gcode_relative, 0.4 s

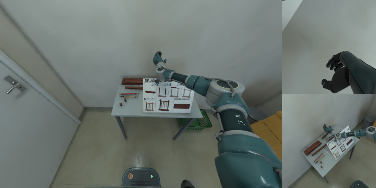R 838 -166 360, 79 -61 -11, 62 77 14, 37, tips 15 21 124, 21 73 125, 4 73 125, -12 73 122, -27 76 109. Base. Camera 134 -3 744, 65 1 -76, 1 -100 0

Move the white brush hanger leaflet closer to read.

G91 G1 X-13.7 Y-11.1 Z-15.2 A10.9 B6.7 C-10.3 S36.9
